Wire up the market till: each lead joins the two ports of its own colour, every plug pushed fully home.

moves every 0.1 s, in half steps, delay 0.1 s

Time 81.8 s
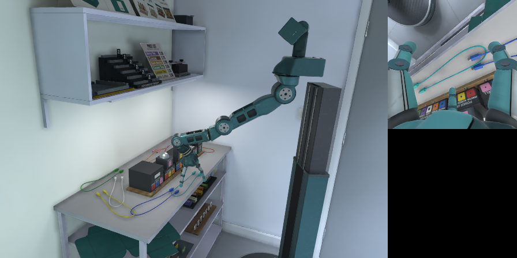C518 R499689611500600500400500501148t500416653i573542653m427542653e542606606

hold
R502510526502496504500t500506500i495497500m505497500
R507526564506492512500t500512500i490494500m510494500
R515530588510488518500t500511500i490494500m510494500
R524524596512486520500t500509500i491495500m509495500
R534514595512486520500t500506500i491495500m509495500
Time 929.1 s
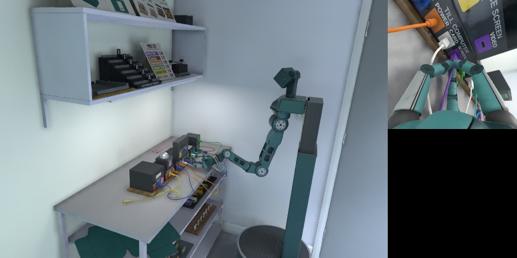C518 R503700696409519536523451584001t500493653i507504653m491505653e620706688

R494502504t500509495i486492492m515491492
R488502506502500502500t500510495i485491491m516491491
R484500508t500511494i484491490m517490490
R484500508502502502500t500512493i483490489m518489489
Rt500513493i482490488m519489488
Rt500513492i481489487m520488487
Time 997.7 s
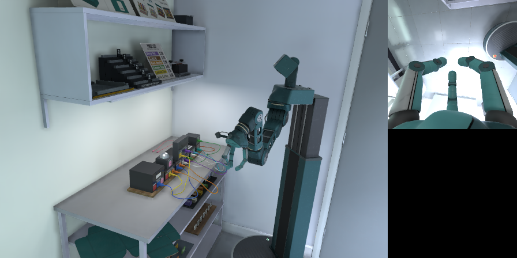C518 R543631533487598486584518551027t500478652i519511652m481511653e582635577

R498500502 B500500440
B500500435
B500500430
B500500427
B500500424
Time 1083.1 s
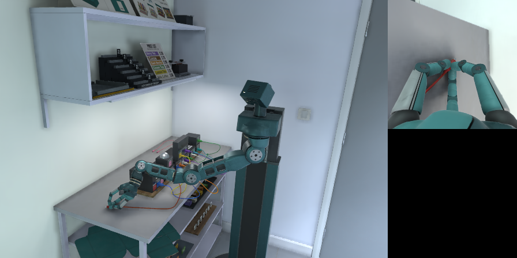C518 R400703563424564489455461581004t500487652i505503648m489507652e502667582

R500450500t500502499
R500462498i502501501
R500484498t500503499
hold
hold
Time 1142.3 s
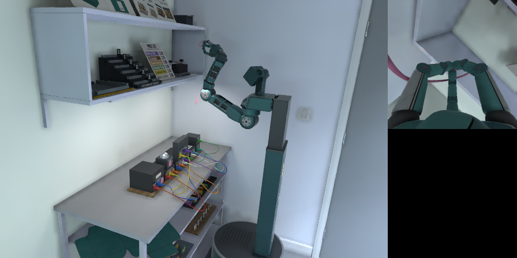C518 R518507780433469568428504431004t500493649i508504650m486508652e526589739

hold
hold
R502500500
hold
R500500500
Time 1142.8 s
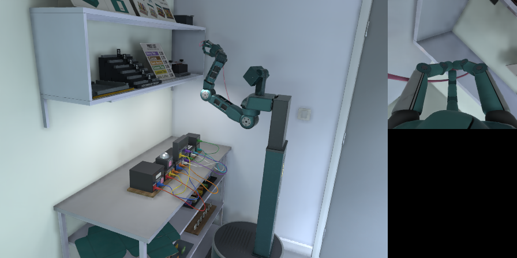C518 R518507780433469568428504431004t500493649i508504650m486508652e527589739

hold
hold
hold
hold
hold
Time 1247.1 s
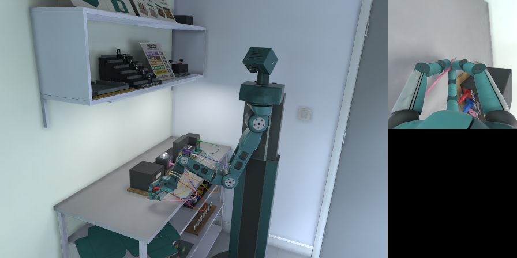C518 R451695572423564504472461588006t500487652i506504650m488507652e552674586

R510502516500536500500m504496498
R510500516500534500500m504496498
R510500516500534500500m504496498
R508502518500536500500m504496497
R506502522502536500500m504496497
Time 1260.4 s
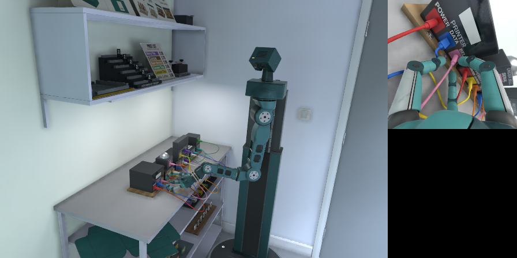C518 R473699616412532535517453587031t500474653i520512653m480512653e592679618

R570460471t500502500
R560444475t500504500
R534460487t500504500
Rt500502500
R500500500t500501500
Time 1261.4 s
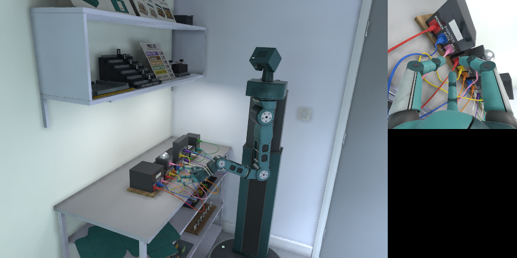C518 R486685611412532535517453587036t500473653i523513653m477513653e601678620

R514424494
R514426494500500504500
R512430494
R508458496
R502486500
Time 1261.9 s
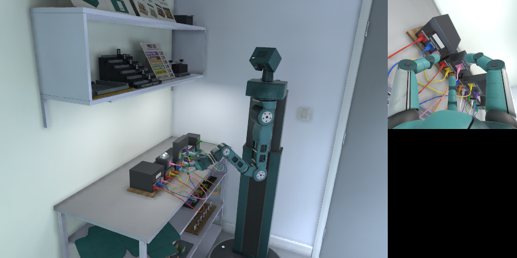C518 R490665609411530534518454587059t500462653i533519653m467519653e596679619

hold
hold
hold
hold
hold
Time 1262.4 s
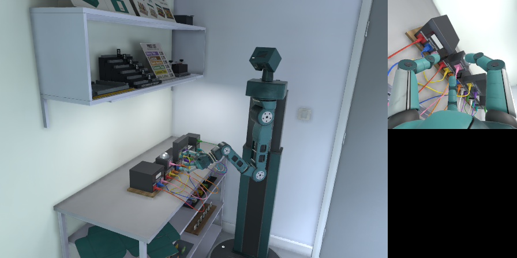C518 R490664609411529535518454587059t500462653i533519653m467519653e596679619

hold
hold
hold
hold
hold
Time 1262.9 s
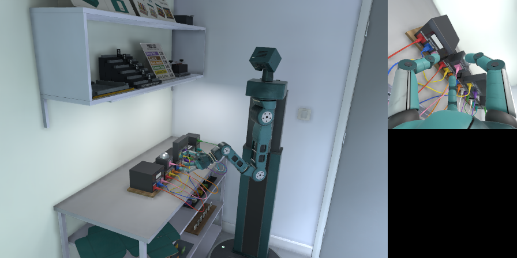C518 R490664609411529535518454587059t500462653i533519653m467519653e596679619

done
